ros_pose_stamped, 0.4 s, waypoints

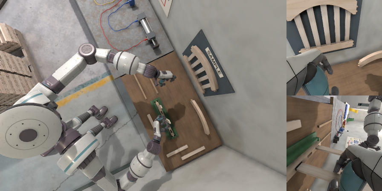R 554 -492 185, 85 -30 -43, 33 94 -1, 11, tips 24 35 134, 27 77 136, 8 56 79. L 776 -290 201, -16 -42 -89, -94 35 0, 24, tips 24 -28 133, 25 -89 135, 9 -55 93. Base. Camera 514 -264 1407, 4 4 -100, 68 -73 0
right_pose: {position: {x: 0.5539, y: -0.4921, z: 0.1848}, orientation: {x: 0.141, y: 0.834, z: -0.093, w: 0.525}}
right_gripper: {position: 0.0112}
right_thumb: {thumb_x: 0.0245, thumb_y: 0.0351, thumb_z: 0.1338}
right_index: {index_x: 0.0267, index_y: 0.0772, index_z: 0.1360}
right_middle: {middle_x: 0.0084, middle_y: 0.0561, middle_z: 0.0786}
left_pose: {position: {x: 0.7758, y: -0.2901, z: 0.2005}, orientation: {x: 0.553, y: -0.801, z: 0.130, w: 0.189}}
left_gripper: {position: 0.0235}
left_thumb: {thumb_x: 0.0236, thumb_y: -0.0278, thumb_z: 0.1330}
left_index: {index_x: 0.0249, index_y: -0.0888, index_z: 0.1349}
left_middle: {middle_x: 0.0085, middle_y: -0.0546, middle_z: 0.0930}
base: {forward: 0.0000, left: 0.0000, turn_left: 0.000}

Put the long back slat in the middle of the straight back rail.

right_pose: {position: {x: 0.5539, y: -0.4921, z: 0.1668}, orientation: {x: 0.141, y: 0.834, z: -0.093, w: 0.525}}
right_gripper: {position: 0.0000}
right_thumb: {thumb_x: 0.0252, thumb_y: 0.0421, thumb_z: 0.1308}
right_index: {index_x: 0.0276, index_y: 0.0706, index_z: 0.1329}
right_middle: {middle_x: 0.0084, middle_y: 0.0548, middle_z: 0.0796}
left_pose: {position: {x: 0.7754, y: -0.2899, z: 0.1993}, orientation: {x: 0.553, y: -0.801, z: 0.130, w: 0.190}}
left_gripper: {position: 0.0238}
left_thumb: {thumb_x: 0.0237, thumb_y: -0.0271, thumb_z: 0.1329}
left_index: {index_x: 0.0244, index_y: -0.0885, index_z: 0.1350}
left_middle: {middle_x: 0.0085, middle_y: -0.0546, middle_z: 0.0931}
base: {forward: -0.0001, left: -0.0003, turn_left: 0.000}
